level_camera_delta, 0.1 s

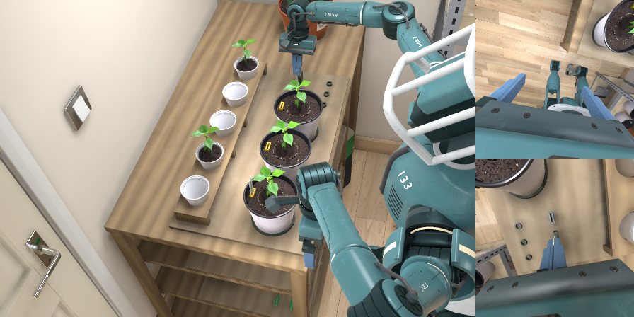R 66 1166 1287, -6 98 -20, -96 0 29, 0. L 59 985 560, 0 100 0, 30 0 96, 110. Base. Camera 2111, -9 78 62, 99 11 0

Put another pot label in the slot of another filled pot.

R500473499500500500499 L500500500 B500500500
